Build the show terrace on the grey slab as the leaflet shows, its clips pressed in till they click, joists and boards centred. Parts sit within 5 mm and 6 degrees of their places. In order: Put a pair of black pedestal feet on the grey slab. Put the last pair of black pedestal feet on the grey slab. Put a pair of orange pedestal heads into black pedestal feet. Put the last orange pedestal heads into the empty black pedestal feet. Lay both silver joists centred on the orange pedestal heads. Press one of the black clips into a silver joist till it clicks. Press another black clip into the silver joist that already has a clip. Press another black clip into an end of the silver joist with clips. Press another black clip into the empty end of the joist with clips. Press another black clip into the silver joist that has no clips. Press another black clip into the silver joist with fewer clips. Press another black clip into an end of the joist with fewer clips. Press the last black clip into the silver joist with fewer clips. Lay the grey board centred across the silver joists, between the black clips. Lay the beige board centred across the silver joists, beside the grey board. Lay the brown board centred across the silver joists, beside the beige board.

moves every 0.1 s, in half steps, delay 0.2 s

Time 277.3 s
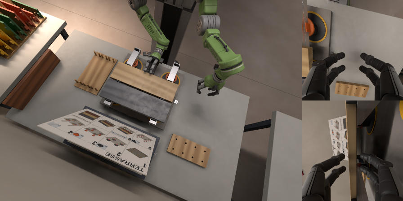C570 R507692366461500408500600500037t518474647i518526647m482526646r482474646e485658475 L585679329500600500597500477037t518526647i518473647m482474646r482526646e581637403

R503412510
R501410502
R501416502e489478512 Le500502500
R499432503
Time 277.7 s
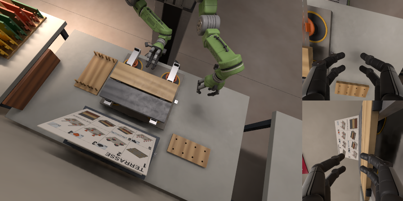C570 R508674369461500408500600500037t518474647i518526647m482526646r482474646e480655480 L585679329500600500597500477037t518526647i518473647m482474646r482526646e580637403

R499454503
R499476503
R501490502
hold
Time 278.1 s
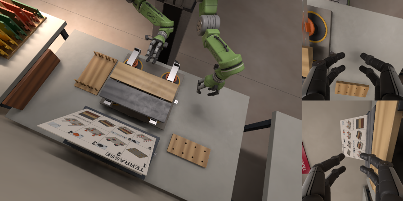C570 R508664369461500408500600500037t518474647i518526647m482526646r482474646e479652481 L585679329500600500597500477037t518526647i518473647m482474646r482526646e581638403

hold
hold
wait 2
R497500503
hold
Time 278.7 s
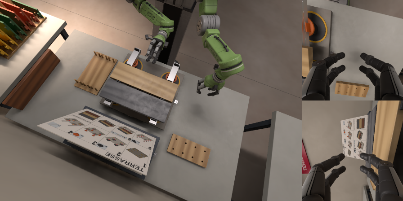C570 R508664369461500408500600500037t518474647i518526647m482526646r482474646e479652481 L585679329500600500597500477037t518526647i518473647m482474646r482526646e581638403

hold
R501498504
hold
B501498502
B506490508
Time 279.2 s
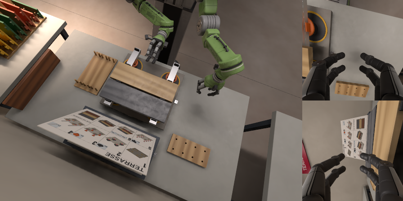C570 R508664370461500408500600500037t518474647i518526647m482526646r482474646e478652481 L585679329500600500597500477037t518526647i518473647m482474646r482526646e581638403

B513479516
B520468523
B526459529
B530452534
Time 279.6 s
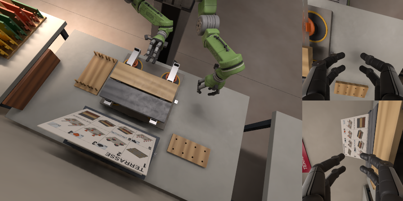C570 R506663368464499407499600499037t518474647i518526647m482526646r482474646e468652477 L584679330500600500598500481037t518526647i518473647m482474646r482526646e574638403

B533448538
B534447539
B533448539
B531451536
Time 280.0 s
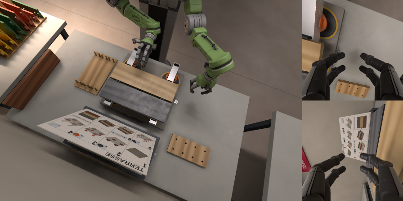C570 R490664360474500403500600500037t518474647i518526647m482526646r482474646e443652464 L572679330501600500600499491037t518526647i518473647m482474646r482526646e556638402

B527457532
B523465527
B517474520
B510484512
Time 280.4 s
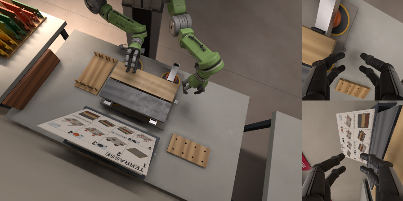C570 R479664351483500401500600500037t518474647i518526647m482526646r482474646e425652453 L564679330501600500600499501037t518526647i518473647m482474646r482526646e543638401

hold
hold
hold
hold
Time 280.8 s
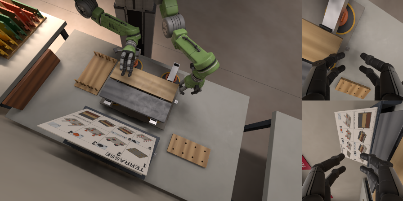C570 R475664347487500401500600500037t518474647i518526647m482526646r482474646e417652446 L561679329501600500600499505037t518526647i518473647m482474646r482526646e537638400

hold
hold
hold
hold
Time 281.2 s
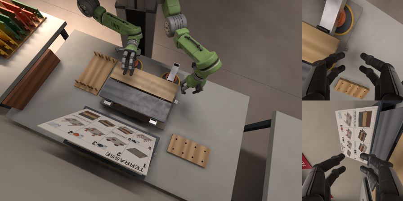C570 R477664348487500401500600500037t518474647i518526647m482526646r482474646e417652447 L562679330500600500600500505037t518526647i518473647m482474646r482526646e537638399

hold
R482500505506508500500
R456502505514516498500
R438504504520522495500
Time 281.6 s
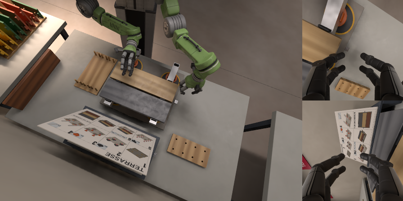C570 R475664348486500401500600500037t518474647i518526647m482526646r482474646e417652447 L561679329501600500600499505037t518526647i518473647m482474646r482526646e537638399

R428506504522526493500
R422506506522530493500
R424506506522530491500
R424506506522530491500
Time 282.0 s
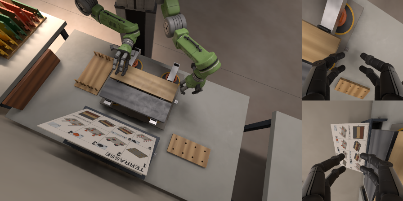C570 R464665348473513405504599513037t518474647i518527647m482526646r482474646e415650449 L561679329500600500600500505037t518526647i518473647m482474646r482526646e537638399

R424506504522530489500
R424504504522530487500
R422506504522530487500
R422506504520530485500
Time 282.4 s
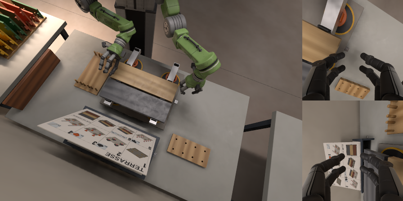C570 R446667349455531416515595527037t518474647i518527647m482526646r482474646e416648451 L561679329500600500600500505037t518526647i518473647m482474646r482526646e537638399

R424504504518530485500
R424504504518530485500
R422506504518528483500
R422506504515528482500
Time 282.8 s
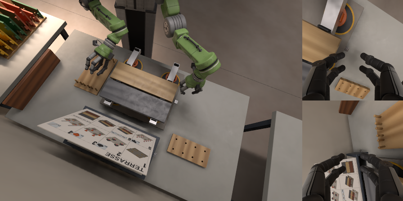C570 R427670350441550436534587537037t518474647i518527647m482526646r482474646e421646453 L561679329500600500600500505037t518526647i518473647m482474646r482526646e537638399

R422504504513530482500
R422506504513530482500
R422506502513528480500
R422506502513528480500e519490461
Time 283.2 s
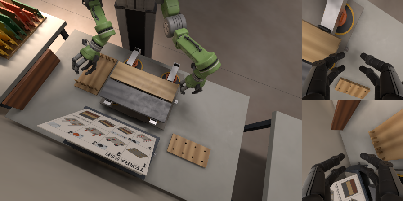C570 R410671351438565456554576537037t518474647i518527647m482526646r482474646e426646450 L561679329500600500600500505037t518526647i518473647m482474646r482526646e537638399

R420506504511530480500
R420506504509530480500
R420506504507528478500
R420506504507528478500
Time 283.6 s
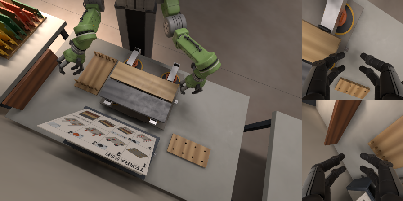C570 R395673352441577474570564531037t518474647i518527647m482526646r482474646e429644443 L561679329501600500600499505037t518526647i518473647m482474646r482526646e537637400

R420506504505528478500
R420506506505528476500
R420506506503530476500
R420506504501528478500
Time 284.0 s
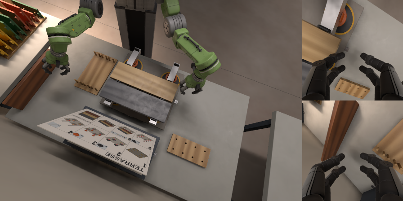C570 R378675353452587490585549517037t518474647i518527647m482526646r482474646e427643431 L561679329500600500600500505037t518526647i518473647m482474646r482526646e537637400

R420506504501528478500
R420506506499528476500
R420506506497528476500
R418508506495528478500
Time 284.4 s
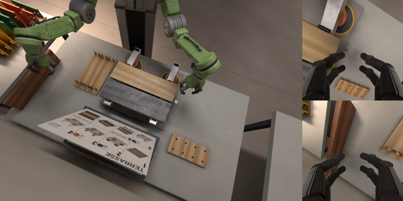C570 R361677354468595501595532499037t518474647i518527647m482526646r482474646e417639419 L561679329500600500600500505037t518526647i518473647m482474646r482526646e537637400

R420506506495528478500
R422506506493528478500
R428506506493526480500
R444504506494520484500
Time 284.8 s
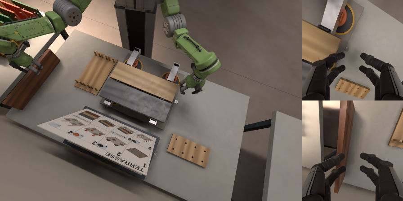C570 R341680355488599503596512475037t518474647i518527647m482526646r482474646e398632408 L561679329500600500600500505037t518526647i518473647m482474646r482526646e537637400

R462500505494514490500
R480500505496508496500
hold
hold
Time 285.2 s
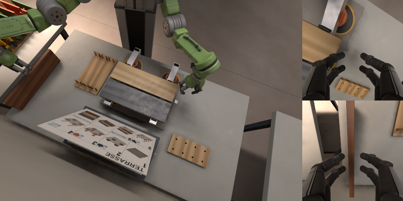C570 R331681356500600500592500462037t518474647i518527647m482526646r482474646e389629406 L561679329501600500600499505037t518526647i518473647m482474646r482526646e537637400

R502498502
hold
R500498502
hold
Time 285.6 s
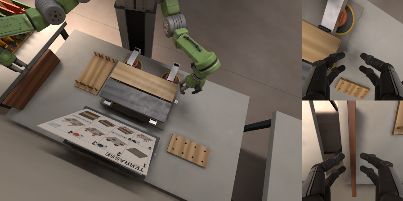C570 R330681356500600500592500461037t518474647i518527647m482526646r482474646e388629406 L561679329501600500600499505037t518526647i518473647m482474646r482526646e537637400

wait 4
R504498502
hold
hold
hold
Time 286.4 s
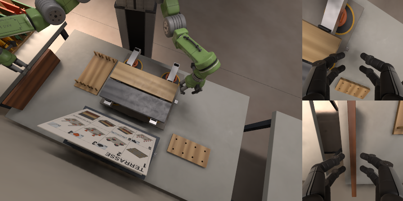C570 R330681356500600500592500461037t518474647i518527647m482526646r482474646e389629406 L561679329501600500600499505037t518526647i518473647m482474646r482526646e537637400

R502528500e498520496
R504560498
R504584500502500498500
R502590500500500500500
R502580502
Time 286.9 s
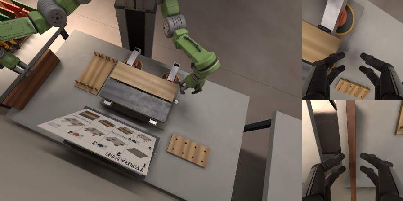C570 R330690355500600500592500461037t518474647i518527647m482526646r482474646e389634406 L561679329501600500600499505037t518526647i518473647m482474646r482526646e537638400

R502556502
R502528504
hold
R502498502
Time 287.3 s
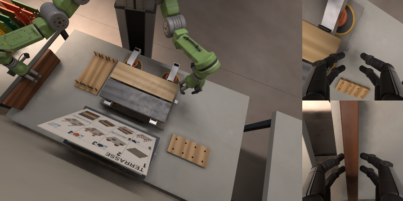C570 R331705355501600501592500461037t518474647i518527647m482526646r482474646e389638406 L561679329501600500600499505037t518526647i518473647m482474646r482526646e537638400

hold
Rt500503500i500497500m500498500r500502500
Rt500505500i500495500m500495500r500505500
Rt500505500i500495500
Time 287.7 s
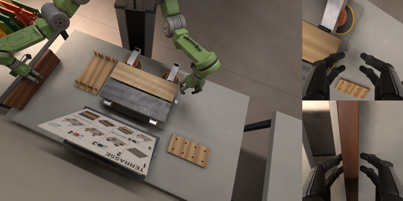C570 R331706356500600500592500461036t518474647i518526647m482526646r482474646e389638406 L561679329501600500600499505037t518526647i518473647m482474646r482526646e537638400

Rt500505500i500495500m500496500r500505500
Rt500505500i500495500m500496500r500505500
Rt500505500i500495500m500496500r500505500
Rt500499500i500495500m500496500r500505500
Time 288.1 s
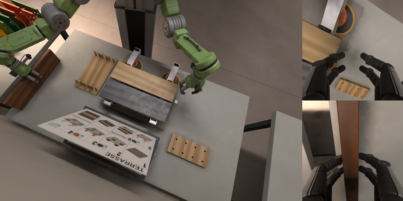C570 R331706356500600500592500461025t518480647i518521647m482521646r482479646e389638406 L561679329501600500600499505037t518526647i518473647m482474646r482526646e537638400

Rt500499500i500495500m500496500r500505500
Ri500499500m500496500r500499500
Rm500495500r500499500
Rt500506498i500490496m500492497r500510496
Rt500517493i500476489m500479490r500525489
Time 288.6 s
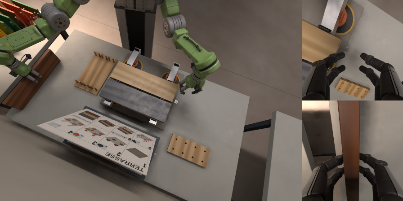C570 R331706355500600500592500461020t518481647i518516647m482516647r482481647e389638406 L561679329501600500600499505037t518526647i518473647m482474646r482526646e537638400

Rt500525488i500465480m500467481r500537480
Rt500526487i500464478m500465479r500538478
R500492502i500464478
R500472502r500537479
R500450500
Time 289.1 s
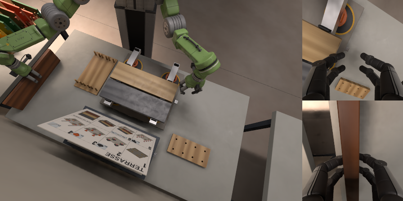C570 R331706356500600500592500461015t518484646i518514646m482514646r482484646e389638406 L561679329501600500600499505037t518526647i518473647m482474646r482526646e537638400

R500440500m500465479
R502442502
R502460502
hold
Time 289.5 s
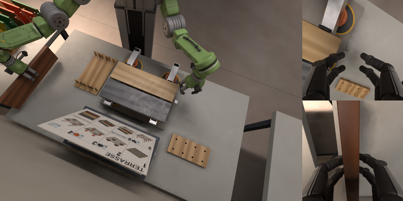C570 R330697356500600500592500461015t518484646i518514646m482515646r482484646e389636406 L561679329501600500600499505037t518526647i518473647m482474646r482526646e537638400

hold
hold
hold
B494502500
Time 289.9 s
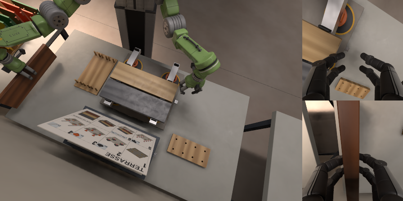C570 R330695355500600500592500461015t518484646i518514646m482515646r482484646e389635406 L561679329501600500600499505037t518526647i518473647m482474646r482526646e537638400

B484507500
B473512499
B463517499
B454520499
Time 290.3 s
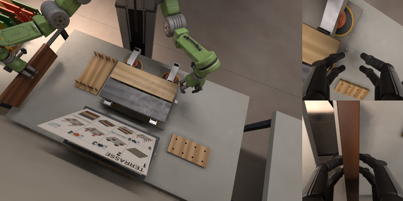C570 R333696360501600501592500461015t518484646i518514646m482515646r482484646e393635412 L563679334501600501600499505037t518526647i518473647m482474646r482526646e540638406

B447523499
B443525499
B441525499
B441525499
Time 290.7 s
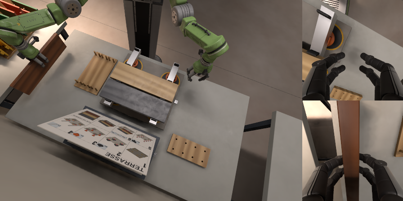C570 R344695380500600500592500461015t518484646i518514646m482515646r482484646e402635427 L575679353501600500600499504037t518526647i518473647m482474646r482526646e549638421

B444524499
R502494500 B449523499
B456520499
B464516499
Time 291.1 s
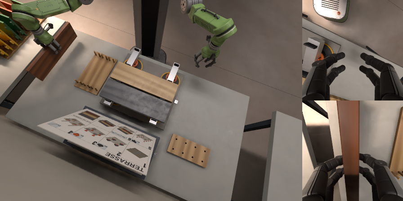C570 R358695404500600500592500460015t518484646i518514646m482515646r482484646e415635451 L588679376501600500600499504037t518526647i518473647m482474646r482526646e563638444

B474511499
B485506499
hold
hold
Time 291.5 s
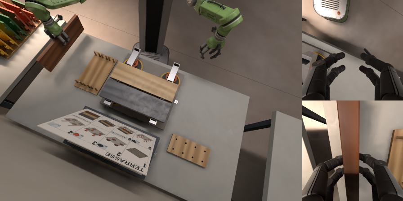C570 R367694419500600500592500460015t518484646i518514646m482515646r482484646e425635467 L597679390500600500600500504037t518526647i518473647m482474646r482526646e573638460

hold
hold
hold
hold
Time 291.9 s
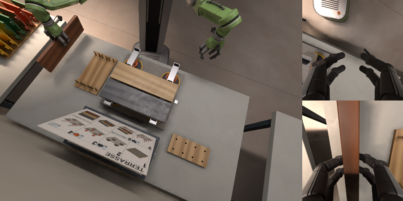C570 R365696417500600500592500460015t518484646i518514646m482515646r482484646e425635467 L596679388501600500600499504037t518526647i518473647m482474646r482526646e573638459

hold
hold
hold
R508464498500500502500
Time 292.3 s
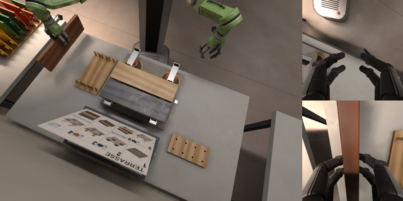C570 R366695418500600500592500460015t518484646i518514646m482515646r482484646e425635468 L596679390501600500600499504037t518526647i518473647m482474646r482526646e573638460

R518434497502500506500
R542416492505500514500
R572418487509500522500
R591434480513500529500
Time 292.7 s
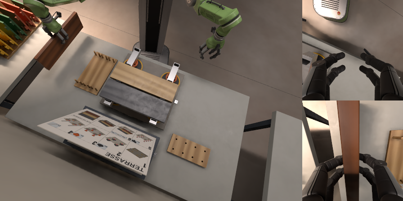C570 R369685417495600502591505460015t518484646i518514646m482515646r482484646e429634468 L596679389501600500600499504037t518526647i518473647m482474646r482526646e573638460

R601452474515500531500
R605470472515500533500
R605482472515500533500
R605492474515500533500
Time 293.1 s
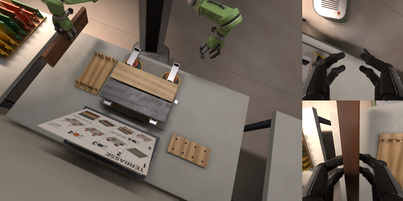C570 R389675412472595512587531462015t518484646i518514646m482515646r482484646e445636468 L596679389501600500600499504037t518526647i518473647m482474646r482526646e573638460

R601496476515500533500
R593496480513492531500
R583496483511482528500 L502498504
R575496485509476526500
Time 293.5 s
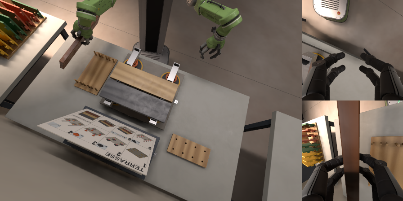C570 R408675407452585521578553467015t518484646i518514646m482515646r482484646e455637468 L596679389501600500600499504037t518526647i518473647m482474646r482526646e573638460

R570498487507474524500
R568498487505472524500
R566498487503472524500
R566498487503472524500
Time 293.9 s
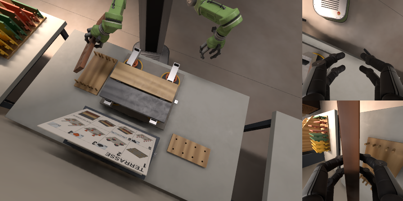C570 R425675402431571514569571486015t518484646i518514646m482515646r482485646e466640471 L597679389501600500600499504037t518526647i518473647m482474646r482526646e573638460

R566498489501472524500
R566498489501472524500
R566498489499472524500
R566498489497472522500e519508517
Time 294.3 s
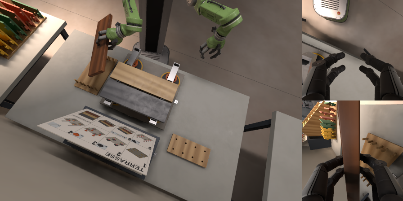C570 R439675399417556498556583501015t518484646i518515646m482515646r482485646e472643475 L597679389501600500600499504037t518526647i518473647m482474646r482526646e573638460

R564498489497472522500e519506515
R564498489495472524500e517508513
R564500489493472524500e517510513
R564498489493470522500
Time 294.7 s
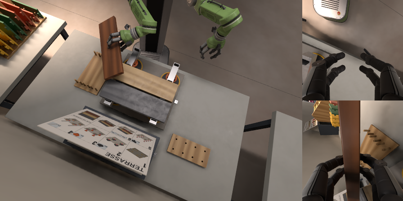C570 R453675395411540479539591509015t518484646i518515646m482515646r482485646e476645479 L597679389501600500600499504037t518526647i518473647m482474646r482526646e573638460

R562498489491472522500
R562498489489472522500
R562498487489472522500
R560498488489472520500
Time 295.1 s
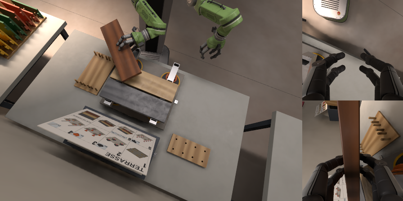C570 R467675391412523458520597510015t518484646i518515646m482515646r482485646e479648481 L597679389501600500600499504037t518526647i518473647m482474646r482526646e573638460

R560498490487470519500
R562500489487470517500
R564498487487470515500
R569496485492466508500
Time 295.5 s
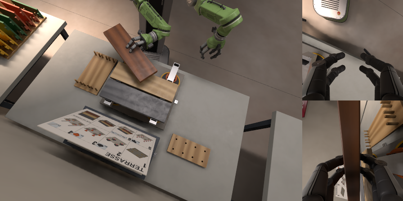C570 R479675388420507440506600505015t518484646i518515646m482515646r482485646e481650483 L597679389500600500600500504037t518526647i518473647m482474646r482526646e573638460

R575496483498464502500
R579500483500462500500
R577506483500462498500t500523488r500535479
R573520483500464498500
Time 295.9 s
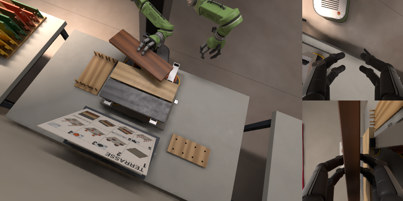C570 R499675383441500419499600501015t518484645i518515646m482515646r482485646e483651485 L597679389500600500600500504037t518526647i518473647m482474646r482526646e573638460

R565534485498468498500
R540542492500480498500
R514538497500492498500
R500522500500498500500
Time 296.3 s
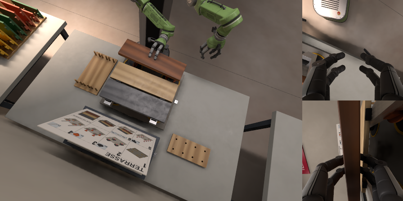C570 R513683380460500408500600500015t518484645i518515646m482515646r482485646e485653484 L597679389500600500600500504037t518526647i518473647m482474646r482526646e573638460

R496506502
hold
hold
R498496502
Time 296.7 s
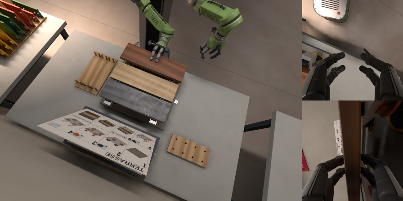C570 R514687379461500408500600500015t518485645i518515646m482516646r482485646e486653484 L597679389500600500600500504037t518526647i518473647m482474646r482526646e573638460

hold
hold
hold
hold
hold
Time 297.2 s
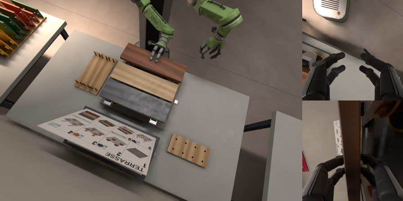C570 R513687379461500408500600500015t518485645i518515646m482515646r482485646e486653483 L597679389500600500600500504037t518526647i518473647m482474646r482526646e573638460

R496494504
hold
hold
R498494502
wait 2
R498498502498500498500
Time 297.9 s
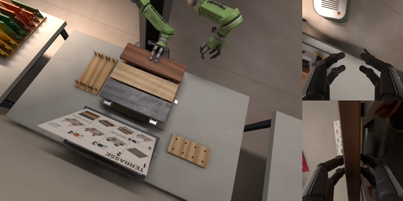C570 R513687379461500408500600500015t518485645i518515646m482515646r482485646e486653484 L597679389500600500600500504037t518526647i518473647m482474646r482526646e573638460

R498500502
R498500502498500498500
R498500502
R498502502
R498504502500500498500
